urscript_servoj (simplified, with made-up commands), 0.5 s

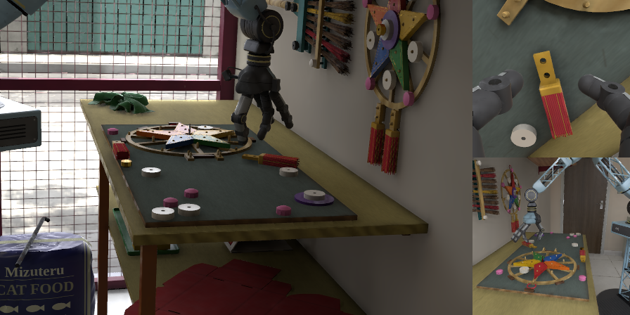R joints 27 39 12 97 -8 46 -21, 729 -202 83, 1 3 -100, 98 18 1, 57, tips 0 -41 176, 30 125 157, 0 39 178, -30 124 157. Torso joints 467. Base. Camera -670 -1577 517, 68 69 -25, 72 -69 5
servoj([0.4629, 0.6754, 0.2176, 1.6863, -0.1408, 0.8000, -0.3747])
rq_move(160)
set_thumb([0.000, -0.041, 0.176])
set_index([0.030, 0.125, 0.157])
set_middle([0.000, 0.039, 0.178])
set_ring([-0.030, 0.124, 0.157])
set_torso([0.467])
set_base([0.000, 0.000, 0.0000])

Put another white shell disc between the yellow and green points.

servoj([0.6138, 0.7359, 0.2174, 1.5818, -0.1836, 0.8432, -0.5389])
rq_move(159)
set_thumb([0.000, -0.042, 0.176])
set_index([0.030, 0.124, 0.157])
set_base([0.000, 0.000, -0.0003])
